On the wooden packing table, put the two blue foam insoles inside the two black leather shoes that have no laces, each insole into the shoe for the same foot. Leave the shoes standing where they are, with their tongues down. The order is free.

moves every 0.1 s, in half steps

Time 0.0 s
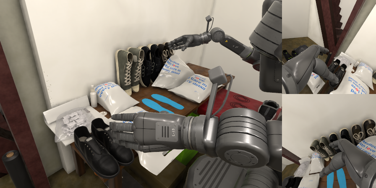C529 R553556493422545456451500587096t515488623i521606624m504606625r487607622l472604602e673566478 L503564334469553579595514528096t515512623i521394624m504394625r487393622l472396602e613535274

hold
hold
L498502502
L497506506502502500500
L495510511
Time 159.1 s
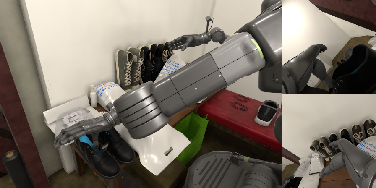C529 R553556493422545456451500587096t515488623i521606624m504606625r487607622l472604602e674566478 L451616358457577453573560533096t515524616i521383617m504382618r488381614l471384594e505549325

L507530493495502507500
L503526494498500502500
L503522494502500498500
L500518498507498489500
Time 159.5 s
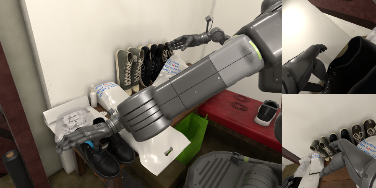C529 R553556493422545456451500587096t515488623i521606624m504606625r487607622l472604602e674566478 L451621357457577452573561532096t515524616i521383617m504382618r488381614l471384594e506553326

L502514498512496482500
L502512498515494478500t501501500e493484491
L502508500515494478500
L500492500510496485500t502504499
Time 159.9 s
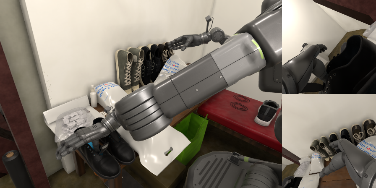C529 R553556493422545456451500587096t515488623i521606624m504606625r487607622l472604602e674566478 L452624357470586459579547540096t515523617i521383617m504382618r488381614l471384594e505550324

L498472502505498493500
L494452503503500504500
L491442505501500508500
L487434512501502510500t499500500
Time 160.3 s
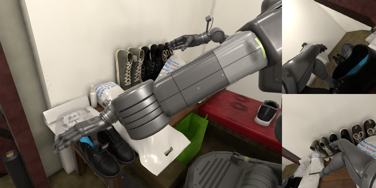C529 R553556493422545456451500587096t515488623i521606624m504606625r487607622l472604602e674566478 L450615358469586460578547541096t516525616i521383617m504382618r488381614l471384594e504547322

L482428515503500508500
L482436515505500507500
L485450512
L495472507
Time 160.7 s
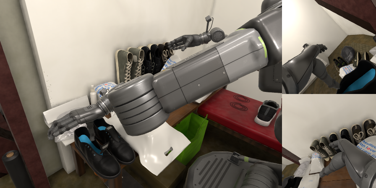C529 R553556493422545456451500587096t515488623i521606624m504606625r487607622l472604602e674566478 L447605361465586462576550542096t515525616i521383617m504382618r488381614l471384594e503543320

L498486502
hold
hold
hold
L504510499
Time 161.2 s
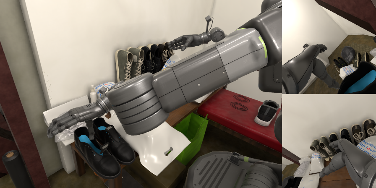C529 R553556493422545456451500587096t515488623i521606624m504606625r487607622l472604602e674566478 L447604361465586462576550542096t515525616i521383617m504382618r488381614l471384594e503543320

L506524497498502498500
L509542495496502497500e502514514
L511552492494502497500
L509554495
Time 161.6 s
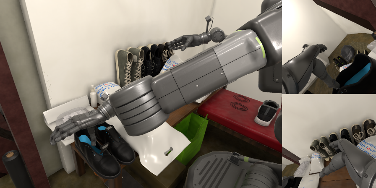C529 R553556493422545456451500587096t515488623i521606624m504606625r487607622l472604602e674566478 L448612360466585460577549539096t515525616i521383617m504382618r488381614l471384594e503545322

L508552497
L504544497
L504538497
L504528497500500500500
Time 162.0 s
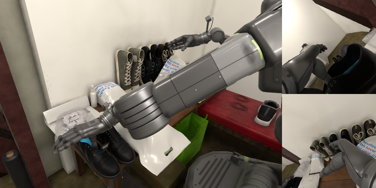C529 R553556493422545456451500587096t515488623i521606624m504606625r487607622l472604602e674566478 L449621360466585459578550539096t515525616i521383617m504382618r488381614l471384594e505550325

L506522497
L507514495
L511506490498500498500
L512500486
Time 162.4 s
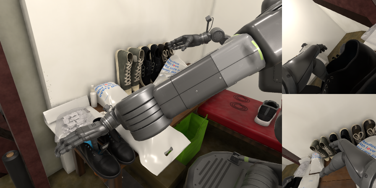C529 R553556493422545456451500587096t515488623i521606624m504606625r487607622l472604602e674566478 L450623359467585459578549539096t516524617i521383617m504382618r488381614l471384594e506551325

L512494486t499500499
L509476491
L504456497500500502500e490476485
L498436502504502503500e487464480
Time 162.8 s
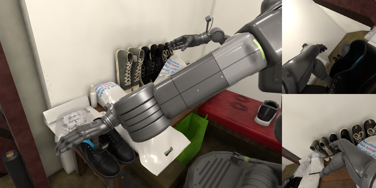C529 R553556493422545456451500587096t515488623i521606624m504606625r487607622l472604602e674566478 L451618358467585459578549539096t515524616i521383617m504382618r488381614l471384594e505549322

L495426505507506505500
L493416505511508507500
L493414507513510508500
L493424507513510508500
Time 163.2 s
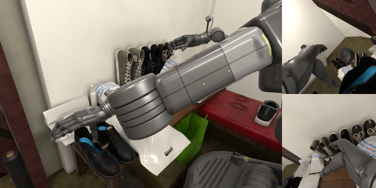C529 R553556493422545456451500587096t515488623i521606624m504606625r487607622l472604602e674566478 L450603359461586467578550538096t515524616i521383617m504382618r488381614l471384594e504541316

L497442504511508507500
L498468502
L500486500502502502500
hold
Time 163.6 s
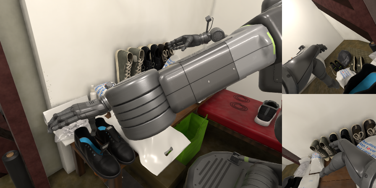C529 R553556493422545456451500587096t515488623i521606624m504606625r487607622l472604602e674566478 L449598360458586472578550538096t515524616i521383617m504382618r488381614l471384594e504537312

hold
hold
L505488495506502503500
L509476491515506506500
L516464482526510511500
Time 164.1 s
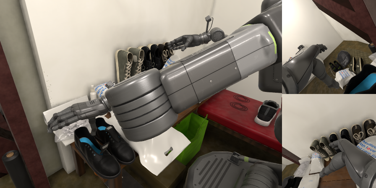C529 R553556493422545456451500587096t515488623i521606624m504606625r487607622l472604602e674566478 L449596359456587476578550538096t515524616i521383617m504382618r488381614l471384594e504536309

L525458473532516514500
L545466458530526512500
L563480445523534509500
L573504440517536506500
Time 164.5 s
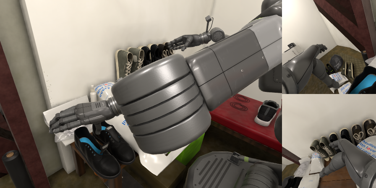C529 R553556493422545456451500587096t515488623i521606624m504606625r487607622l472604602e674566478 L457590353448585499579549536096t515524616i521383617m504382618r488381614l471384594e510525293

L567524445515532504500
L549550461510524501500
L528562480506514499500
L500554500502502500500
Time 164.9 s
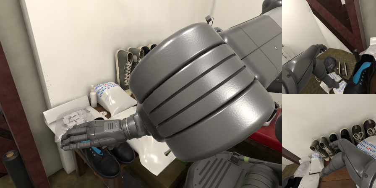C529 R553556493422545456451500587096t515488623i521606624m504606625r487607622l472604602e674566478 L466598346448584514584548525096t515524616i521383617m504382618r488381614l471384594e515519286

L480532517498494500500
L462502533494486501500
L453484543492484499500e477530537
L448480547494482499500
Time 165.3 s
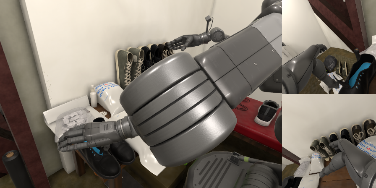C529 R552556493422545456451500587096t515488623i521606624m504606625r487607622l472604602e673566478 L460602350447584509582549530096t515524616i521383617m504382618r488381614l471384594e512526292

L444488548494482499500
L446504548494482499500
L449518545494482499500
L459528538494482499500
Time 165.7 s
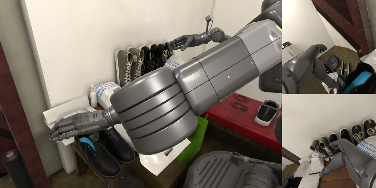C529 R553556493422545456451500587096t515488623i521606624m504606625r487607622l472604602e674566478 L450602359448585499579549537096t515524616i521383617m504382618r488381614l471384594e507534302

L466532531494482499500
L477528521496488499500
L484522514
L491508507498498500500
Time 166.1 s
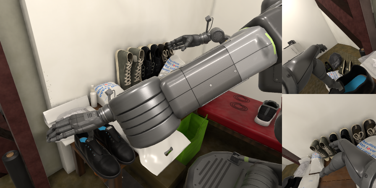C529 R553556493422545456451500587096t515488623i521606624m504606625r487607622l472604602e674566478 L444608363449586492576549542096t514524616i521383617m504382618r487381614l471384594e505541311

L495494507498498500500t501500500
L491472509498494500500e490492513
L487450512498490500500
L487442510496490501500
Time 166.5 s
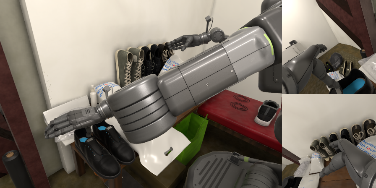C529 R552556493422545456451500587096t515488623i521606624m504606625r487607622l472604602e674566478 L442604365450586490575549544096t515524616i521383617m504382618r488381614l471384594e504540313

L491454507496492499500
L497474504
hold
hold
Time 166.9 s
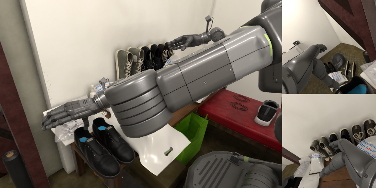C529 R553556493422545456451500587096t515488623i521606624m504606625r487607622l472604602e674566478 L441598366451586486574549546096t515524616i521383617m504382618r488381614l471384594e503538314

hold
L505486493
L510474487
L519456473
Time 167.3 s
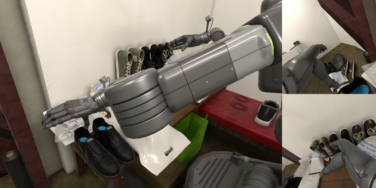C529 R553556493422545456451500587096t515488623i521606624m504606625r487607622l472604602e674566478 L442595365451586486574549546096t515524616i521383617m504382618r488381614l471384594e503537313

L525446458
L533440441
L537442431
L540446422
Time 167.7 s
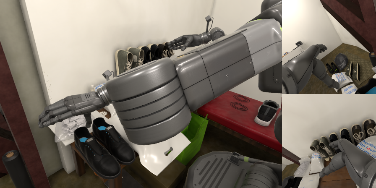C529 R553556493422545456451500587096t515488623i521606624m504606625r487607622l472604602e674566478 L448585354451586486574550546096t515524616i521383617m504382618r488381614l471384594e506529301

L542452418
L540456420
L537462429
L529472446
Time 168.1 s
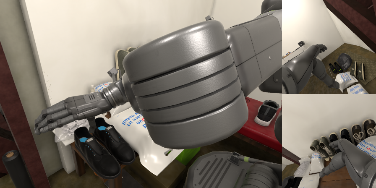C529 R553556493422545456451500587096t515488623i521606624m504606625r487607622l472604602e674566478 L455577339451586487574550546096t515524616i521383617m504382618r487381614l471384594e513517288

L519480463
L510488483
L505494493
hold
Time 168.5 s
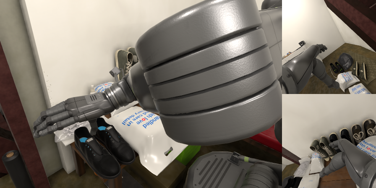C529 R553556493422545456451500587096t515488623i521606624m504606625r487607622l472604602e674566479 L457576336451586486574549546096t515524616i521383617m504382618r488381614l471384594e516512285

hold
hold
hold
hold
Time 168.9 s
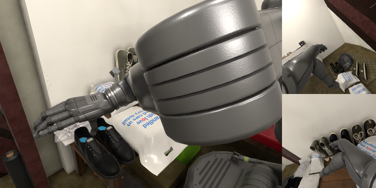C529 R553556493422545456451500587096t515488623i521606624m504606625r487607622l472604602e673566479 L457576336451586486574549546096t515524616i521383617m504382618r488381614l471384594e516512285

hold
hold
hold
hold
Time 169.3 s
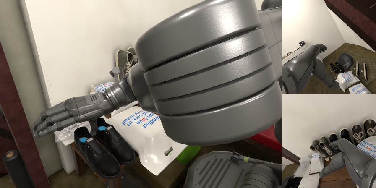C529 R553556493422545456451500587096t515488623i521606624m504606625r487607622l472604602e673566479 L457576336451586486574549546096t515524616i521383617m504382618r488381614l471384594e516512285

done
